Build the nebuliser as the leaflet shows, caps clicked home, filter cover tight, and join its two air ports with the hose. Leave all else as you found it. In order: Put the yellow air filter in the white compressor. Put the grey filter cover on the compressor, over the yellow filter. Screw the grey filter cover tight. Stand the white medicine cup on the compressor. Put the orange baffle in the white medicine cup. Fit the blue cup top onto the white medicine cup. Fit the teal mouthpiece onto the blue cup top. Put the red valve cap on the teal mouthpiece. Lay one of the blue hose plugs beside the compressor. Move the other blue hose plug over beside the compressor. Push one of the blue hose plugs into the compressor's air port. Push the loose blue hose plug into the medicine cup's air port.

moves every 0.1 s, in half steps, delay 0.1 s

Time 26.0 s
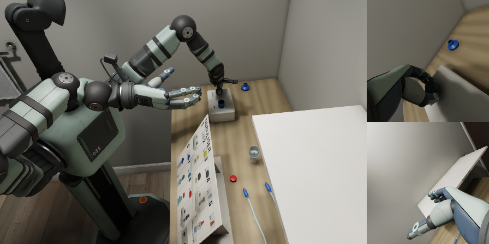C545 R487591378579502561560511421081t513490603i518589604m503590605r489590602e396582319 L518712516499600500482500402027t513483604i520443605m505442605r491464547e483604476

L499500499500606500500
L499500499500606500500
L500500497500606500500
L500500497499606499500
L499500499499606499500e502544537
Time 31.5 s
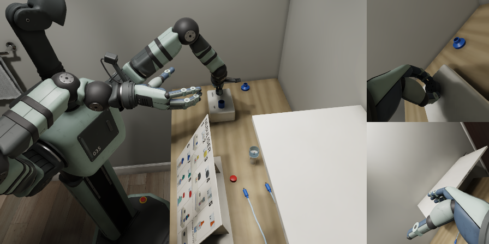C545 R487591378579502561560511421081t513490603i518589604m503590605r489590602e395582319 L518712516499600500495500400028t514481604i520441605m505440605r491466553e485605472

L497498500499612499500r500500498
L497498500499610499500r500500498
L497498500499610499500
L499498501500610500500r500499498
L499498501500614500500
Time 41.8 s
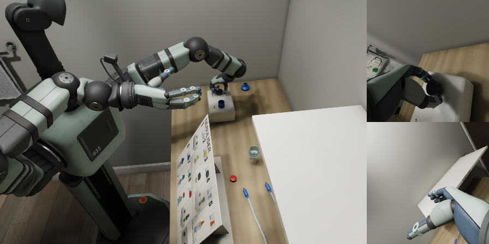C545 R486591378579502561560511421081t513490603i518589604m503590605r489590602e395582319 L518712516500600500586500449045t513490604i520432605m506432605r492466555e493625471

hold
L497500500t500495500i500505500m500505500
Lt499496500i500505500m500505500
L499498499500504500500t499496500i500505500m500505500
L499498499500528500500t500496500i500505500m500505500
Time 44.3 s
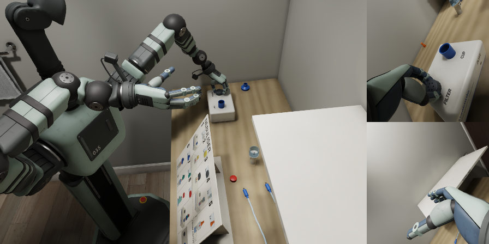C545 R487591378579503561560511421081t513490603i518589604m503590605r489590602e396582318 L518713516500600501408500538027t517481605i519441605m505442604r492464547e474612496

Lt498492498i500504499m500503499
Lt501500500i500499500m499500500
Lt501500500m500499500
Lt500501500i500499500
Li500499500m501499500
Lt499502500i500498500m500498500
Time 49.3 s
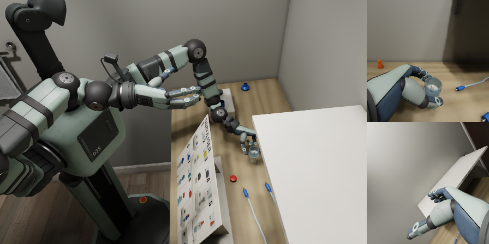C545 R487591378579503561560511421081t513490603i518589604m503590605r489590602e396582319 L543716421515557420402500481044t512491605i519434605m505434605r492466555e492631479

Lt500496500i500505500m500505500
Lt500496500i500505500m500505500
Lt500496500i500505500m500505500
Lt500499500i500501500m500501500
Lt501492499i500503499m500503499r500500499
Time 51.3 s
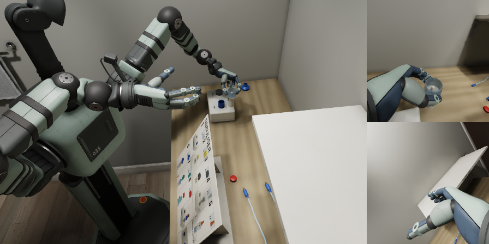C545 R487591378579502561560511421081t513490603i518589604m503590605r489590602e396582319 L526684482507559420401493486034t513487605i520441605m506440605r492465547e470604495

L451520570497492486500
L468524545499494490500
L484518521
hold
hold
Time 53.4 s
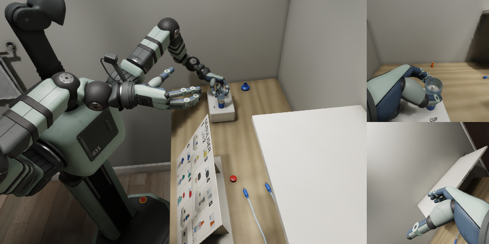C545 R487591378579503561560511421081t513490603i518589604m503590605r489590602e396582319 L518699494514559421402500482034t514487605i520440605m506440605r492464546e467619506

Lt500501500i500500499m500500499
Li500499500m500500499
L497500500t500501500m500499500
Li500499500m500499500
Lt500503500i500498500m500497500
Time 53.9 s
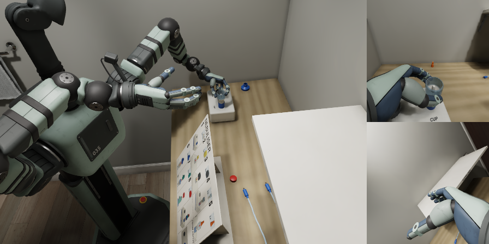C545 R487591378579503561560511421081t513490603i518589604m503590605r489590602e396582319 L518699494514559421402499482038t514489605i520438606m506438605r492464546e467619506

Lt499505500i500492500m500492500r500501503
Lt499507499i500489500m500489500r500501504
Lr500500505
Lt499502500r500501505
Lr500501504
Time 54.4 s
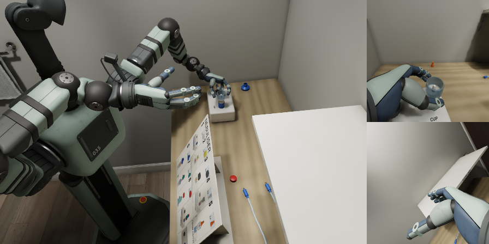C545 R487591378579503561560511421081t513490603i518589604m503590605r489590602e396582319 L518699494514559421402499482056t513496604i520427605m506427605r492465552e467619506

Lr500501503
Lt500499500r500500502
hold
Lr500500501
L497492503
L494458520
L492426532
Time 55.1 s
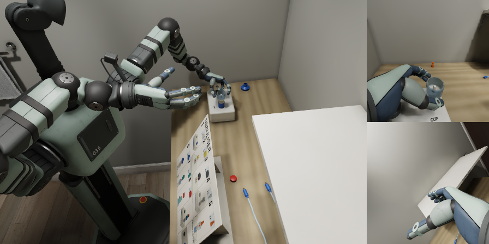C545 R487591378579503561560511421081t513490603i518589604m503590605r489590602e396582319 L518697496514559421402499482055t513495605i520427605m506427605r492466555e467618506

L491438525
L494474508500500500500
hold
hold
hold
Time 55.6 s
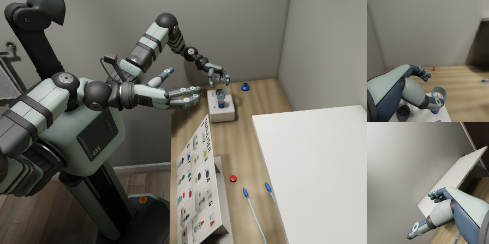C545 R487591378579503561560511421081t513490603i518589604m503590605r489590602e396582319 L517689499514559421402499482055t513495605i520427605m506427605r492466555e467614504

hold
Li499499500m499500500
Lt500504500i498495500m499509498
Lt500509500i496489500m498528484
Lt500513499i494487499m500533468
Lt500512498i495490498m501525465
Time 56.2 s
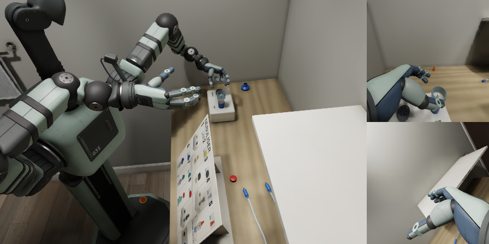C545 R487591378579503561560511421081t513490603i518589604m503590605r489590602e396582319 L517689499514559421402499482056t513501605i517418606m504447596r492466555e467614504

hold
Lt500504499
Lm500501495
Lm500500496
L499498499t500494502i499502501
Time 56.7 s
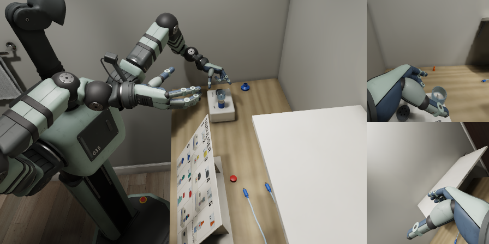C545 R487591378579503561560511421081t513490603i518589604m503590605r489590602e396582319 L517689499514559421402499482059t512511603i513414605m505464565r492466555e467614504

L517496475500494500500t500489502i499505501
L542492446500486500500t500487501i499508500
L562488418501478499500t500487500i500510500
L572486405501474499500t500490500i500510500e535458436
L579492404500472500500t500490500i500510500e538466433
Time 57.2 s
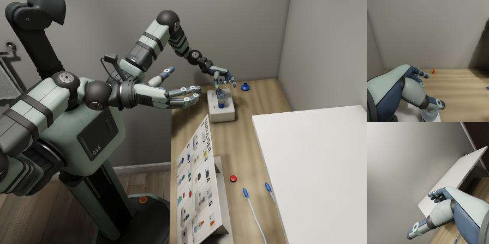C545 R487591378579503561560511421081t513490603i518589604m503590605r489590602e396582318 L528688487523559423404499471039t512496605i512424605m505464563r492466555e471606495

L585502410500470500500t500494500i500510500
L590514424500464500500t500496500i500503500
L596528435500458497500t500497500i500504500
L600542448500454497500
L600552462501452499500t500499500i500503500
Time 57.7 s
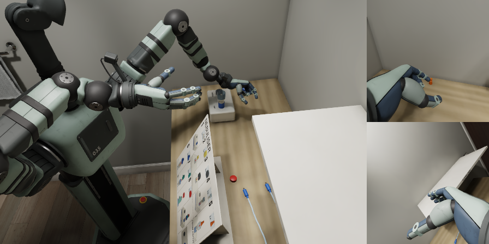C545 R487591378579503561560511421081t513490603i518589604m503590605r489590602e396582319 L553692467547558433418500442026t512487605i512434606m505464563r492466555e482606481

L595562489501452499500t501493499i501509499m500500498r500500499
L585574516500452497500t500499500i500501500m500499500r500501500
L566580542499458499500i500498500
L551578556499464499500m500500501r500500501
L540566547500474500500
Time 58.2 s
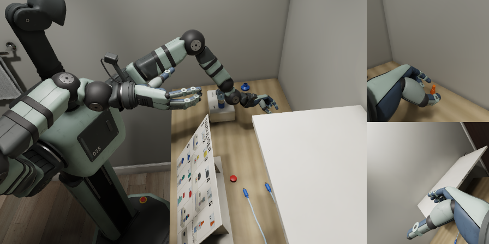C545 R487591378579503561560511421081t513490603i518589604m503590605r489590602e396582319 L576710469569558456446500416022t513485605i513437605m505463562r492467555e493627474

L531548526500482500500
L518524507
hold
hold
L496496501
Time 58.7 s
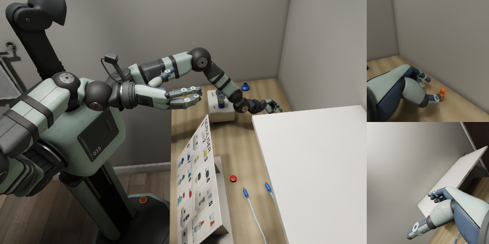C545 R487591378579503561560511421081t513490603i518589604m503590605r489590602e395582319 L582719474573557463456499410023t513486605i513436605m505464562r492466556e495635471

L497498503
hold
L504502496t500496500i500503500
L517510489t500494500i500505500
L526520483t500494500i500506500
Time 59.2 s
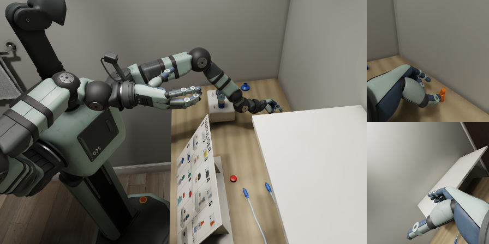C545 R487591378579503561560511421081t513490603i518589604m503590605r489590602e396582319 L583720474573557463456500410022t513485605i513436605m505464562r492466556e495636471

L526522483t500495500i500506500
L523518486t500495500i500506500
L519512490t500495500i500506500
L511508492t500496500i500506500
Lt500496500i501506500
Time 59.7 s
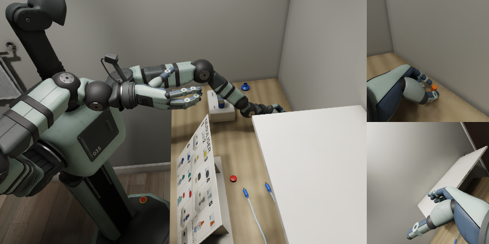C545 R487591378579503561560511421081t513490603i518589604m503590605r489590602e396582319 L590725470573557463455500410008t513476605i513446606m505464562r492466556e497647464

L499498499t500495500i501506500
Lt500495500i501506500
Lt500495500i501506500
Lt500496499i500505498r500500499
Lt500492497i501509496m500500498r500500498
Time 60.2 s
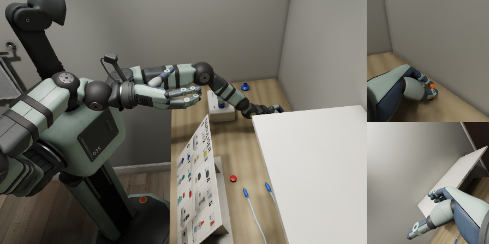C545 R487591378579503561560511421081t513490603i518589604m503590605r489590602e396582319 L590726470573557463456500410002t513472605i514451607m505464562r492466556e497647464

Lt501488495i502512494m500500497r500500497
Lt501487495
L493486496t501485495i502513495m500500497r500500498
L479456487499504499500t501486496r500500498
L459432475494512497500m500500497r500500498
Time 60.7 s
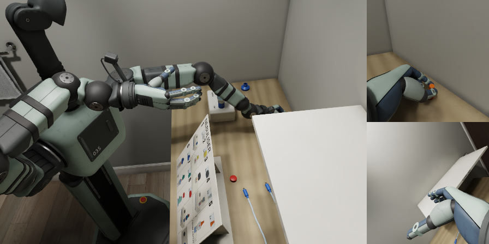C545 R487591378579503561560511421081t513490603i518589604m503590605r489590602e396582319 L590724469573557463455500411000t512471604i514453606m505464559r492466553e497642465

L433428465492520497500
L413432462492522497500t502487496m500500497r500500498e475404541
L403428474496522496500e467404538
L403426491503522497500e461406529
L401424507506522497500m500499498r500499498
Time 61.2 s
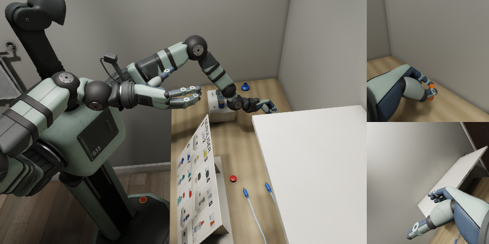C545 R487591378579502561560511421081t513490603i518589604m503590605r489590602e396582319 L570706462567553449441497419000t512471605i513453606m505463555r492466550e489617476

L402424517509520497500
L402426528509518497500
L403430535507518499500
L404440548506520500500m500500499r500499499
L407454562503518500500e463474528
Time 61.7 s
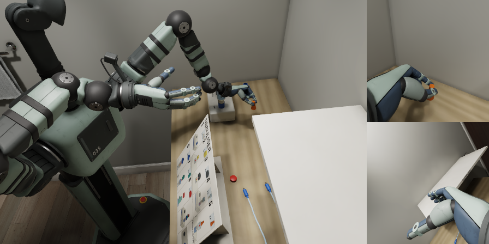C545 R487591378579502561560511421081t513490603i518589604m503590605r489590602e396582319 L545688468559556442429503430001t512471605i513453606m505462553r492465548e477598480

L412470576500518500500e477494531
L417478583499518501500
L424484582497516503500
L432492571497512503500e468512550
L451506550499508501500e478518543
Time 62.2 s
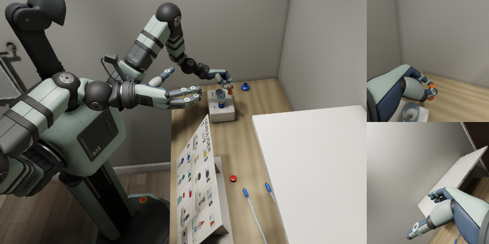C545 R487591378579503561560511421081t513490603i518589604m503590605r489590602e396582319 L525682486549557435420501440001t512471605i513453606m505462553r492464547e471598488

L470512529499506501500e488520531
L486508511
hold
hold
L497498500
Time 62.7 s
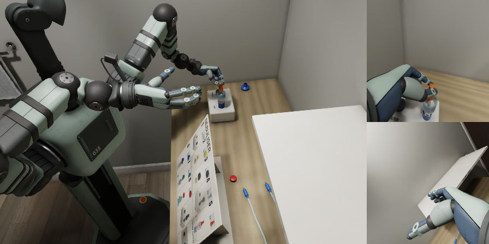C545 R487591378579503561560511421081t513490603i518589604m503590605r489590602e396582319 L518683493545557432417500444001t512471605i513453606m505462553r492464547e468601494

L497502500
L496508499
L496518496
L496532496
L497540497
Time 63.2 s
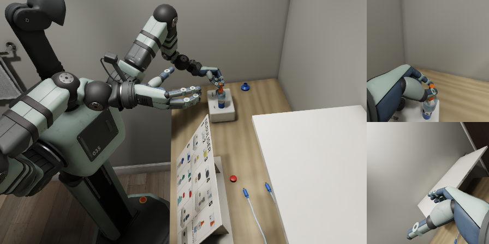C545 R487591378579503561560511421081t513490603i518589604m503590605r489590602e396582319 L518685493546557432417500444001t512471605i513453606m505462553r492464547e468602496

L497538500
L497526500
L496512499
hold
hold
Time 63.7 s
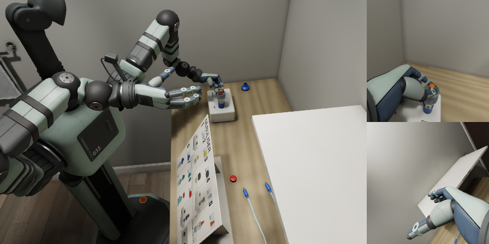C545 R487591378579503561560511421081t513490603i518589604m503590605r489590602e396582319 L518694493546557432417500444001t512471605i513453606m505462553r492464547e468609500

hold
Lt501492498i501508498
Lt500499500i500501500
Lt500501500i500499500
hold
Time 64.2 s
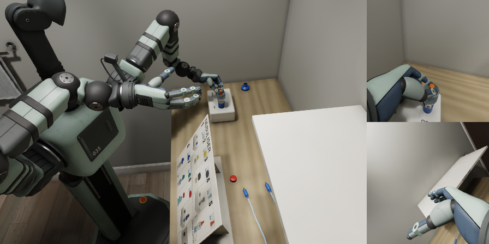C545 R487591378579503561560511421081t513490603i518589604m503590605r489590602e396582319 L517694493546557432417500444002t512472605i513451606m505462553r492464547e468609500

Lt500501499i500500499
Lt500501500i500499500
Lt500504500i499496500
Lt500508500i499491499m500500502r500501503
Lt501512499i500490499m500501506r500501504
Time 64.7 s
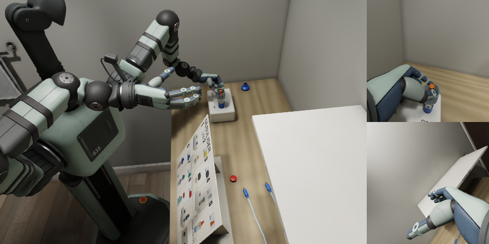C545 R487591378579503561560511421081t513490603i518589604m503590605r489590602e396582319 L517694493546557432417500444005t512474605i513450606m505462553r492464547e468609500

Lt500512499i500489499m500501504r500501505
Lt499511500i499491500m500502504r500501505
Lt499501500i499496500m500500505r500501504
Lt500496501
Li499496501
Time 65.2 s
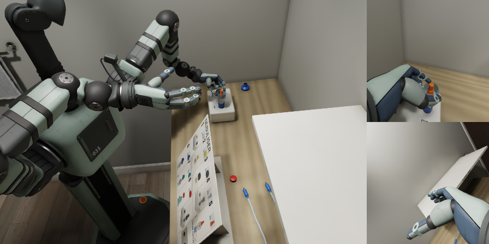C545 R487591378579502561560511421081t513490603i518589604m503590605r489590602e396582319 L517694493546557432417500444020t512486604i513441604m505464560r492466554e468609500

Lr500500501
Lt500498500m500500501
L496484507
L485448522
L480428528i500499501
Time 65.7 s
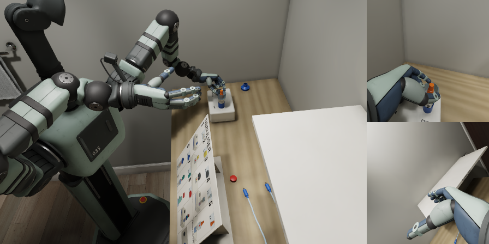C545 R487591378579503561560511421081t513490603i518589604m503590605r489590602e396582319 L517692494546557432417500444018t513481605i512438605m505464562r492466556e468606498

L483450517i501502500
L491482503i501503500
hold
hold
hold
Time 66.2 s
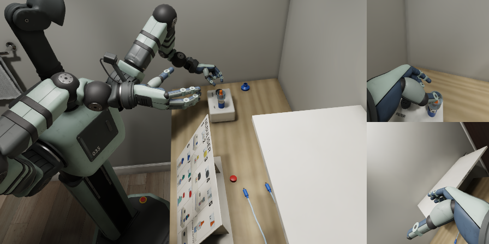C545 R487591378579502561560511421081t513490603i518589604m503590605r489590602e396582319 L515683497546557432417500444017t513481605i513440605m505464562r492466556e467602496

hold
L496496499t500502501i500497501m500500502
Lt500510501i501489501m499499514
Lt500520500i502480500m498482533
Lt500525499i504479499m499462539
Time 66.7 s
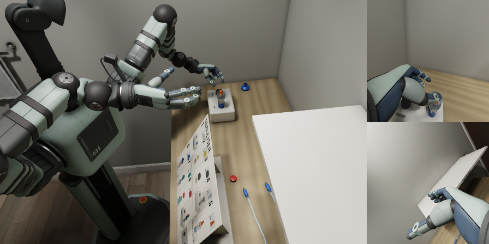C545 R487591378579502561560511421081t513490603i518589604m503590605r489590602e396582319 L515683497546557432417500444026t513487605i514433607m505464572r492466556e467602496

Lt500520498i505482498m501454528
Lt500512498i505490498m502462510
Lm501479500
hold
L499500501t500499500i500501500m500499499
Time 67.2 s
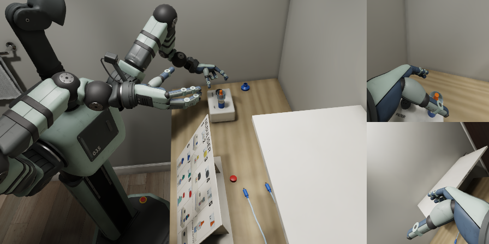C545 R487591378579503561560511421081t513490603i518589604m503590605r489590602e396582319 L515683497546557432417500444081t513510603i520412605m505412606r492466556e467602496

L518512522513500507500t500496501i500505501m500505500
L544528549527500516500t500493501i500508500m500509500
L567540572536500523500t500490501i500508500m500510500
L576548582541500528500t500489500i500507499m500511500
L581550586545500529500t500489500i500507499m500511500
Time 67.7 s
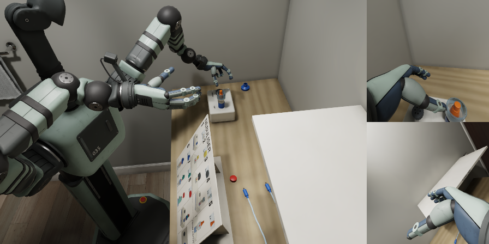C545 R487591378579503561560511421081t513490603i518589604m503590605r489590602e396582319 L527692511535577447417500445064t513500605i520424606m505422605r492466556e474604491

L581552586546498531500t500494500i500508500m500505500
L581552586546498531500t500495500i500504500m500505500
L581552586548500529500t500498500i501500500m500501500
L576552582543500528500t500494500i500501500m500503500r500500499
L572554578542498526500t500499500i500502500r500499500
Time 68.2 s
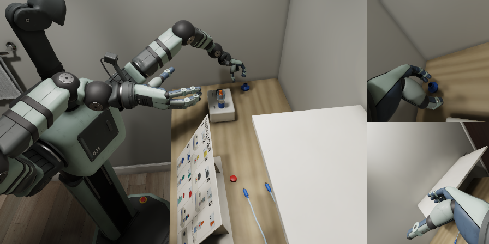C545 R487591378579503561560511421081t513490603i518589604m503590605r489590602e396582319 L548707534511598483416499445049t513491605i520429606m505430605r492466555e485620487

L554550562534498520500t500498500i500501500r500499500
L533544540521500513500t500501500i500501500r500500501
L512526519511500506500t499500500r500501500
hold
L496498499
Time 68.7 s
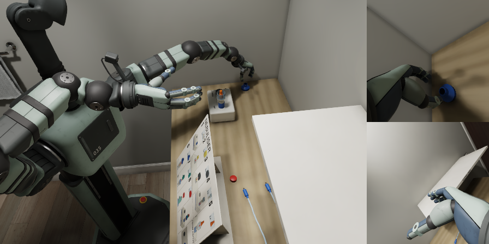C545 R487591378579503561560511421081t513490603i518589604m503590605r489590602e395582319 L557716544500600500417500444046t513490605i520431606m505431605r492466556e487638489

hold
Lt500499500i500501500m500501500
L494512497t500496500i500504500m500505500
L492530494t500495500i500505500
L490538493t500495500i500505500m500505500
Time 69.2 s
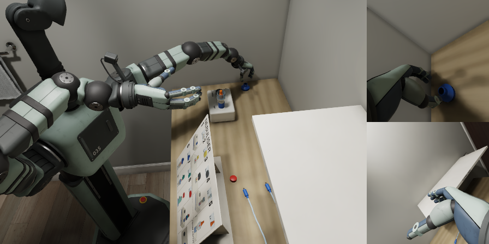C545 R487591378579503561560511421081t513490603i518589604m503590605r489590602e395582319 L556719544500600500417500444040t512487605i520434606m505435605r492467555e487640489

L492534494t500496500i500506500m500505500
L494528497t500496500i500506500m500505500
L496520499t500496500i500506500m500505500
L496510499t500496500i500506500m500505500
Lt500495500i500506500m500505500
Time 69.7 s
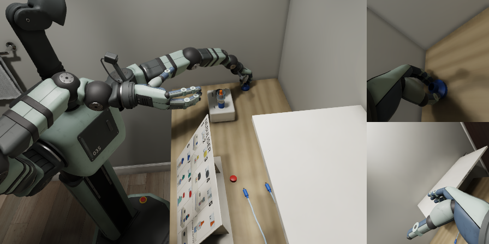C545 R487591378579503561560511421081t513490603i518589604m503590605r489590602e395582319 L556727543500600500417500444026t512482605i520443606m505442605r492467555e486646490

Lt500495500i500506500m500505500
Lt500495500i500506500m500505500
Lt500495500i500506500m500505500
Lt500500499i500501499m500505500
Lt501496499i500504499m500501499
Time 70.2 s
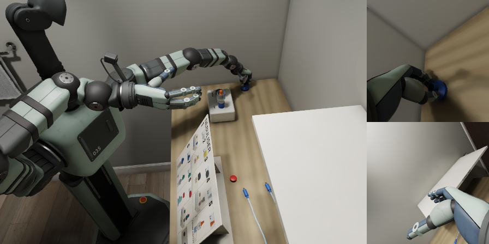C545 R487591378579503561560511421081t513490603i518589604m503590605r489590602e395582319 L556727543500600500417500444017t512478605i520449606m505449606r492467555e486646490

Lt501487497i499507498m500504498r500500499
Lt502479494i498511497m500506497r500500497
Lt502479493i498511496m500508496
Lm500509496
L496496496i497512496r500500498
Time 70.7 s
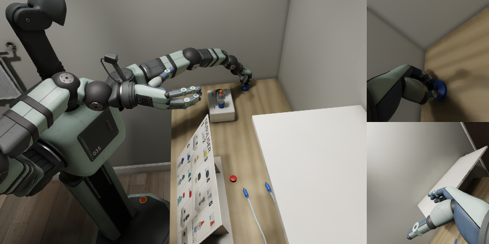C545 R487591378579503561560511421081t513490603i518589604m503590605r489590602e395582319 L556727543500600500417500444013t512476604i521450606m505449605r492467553e486646490

Lr500500498
Lr500500498
hold
Li498512495r500500498
L494484494
L490450484500504500500
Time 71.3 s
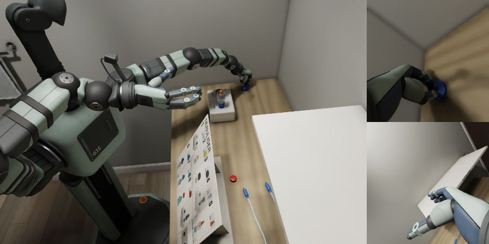C545 R487591378579503561560511421081t513490603i518589604m503590605r489590602e395582319 L556727543500600500417500444013t512476604i520450606m506449605r492467550e487645489

L482416473500508500500r500499499e518412466
L465394456500512500500e514384448
L453388443500516500500t503479493m499509496r500499499
L446390433500520500500t503478492i497512495r500499499
L440398427500522503500
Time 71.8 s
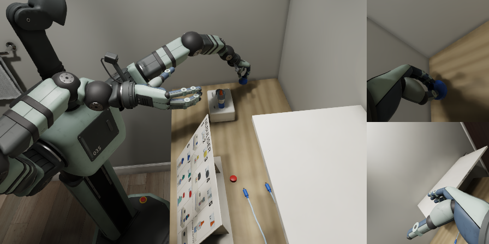C545 R487591378579502561560511421081t513490603i518589604m503590605r489590602e395582318 L549704533501600500412501453013t512476604i521450606m505450605r492465548e488615476

L436406417500524503500r500499499
L432418410499526501500
L428430403499528501500
L424444398499530501500
L424470398499532501500
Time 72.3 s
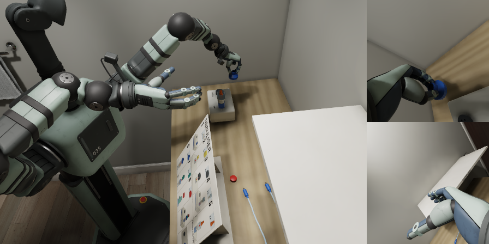C545 R487591378579503561560511421081t513490603i518589604m503590605r489590602e396582319 L534683513501600500404501471013t512476604i520450606m505450605r492464547e482596461

L428496405500530503500
L446518430500522503500
L467528454499514501500e507504485
L483522477499508501500
hold
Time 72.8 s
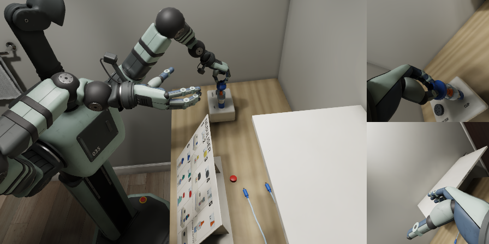C545 R487591378579502561560511421081t513490603i518589604m503590605r489590602e396582319 L518683492500600500400500492013t512476604i520450606m505450605r492464547e477589450

hold
hold
L496502499496500501500
L497508500491500503500
L499514501493500501500
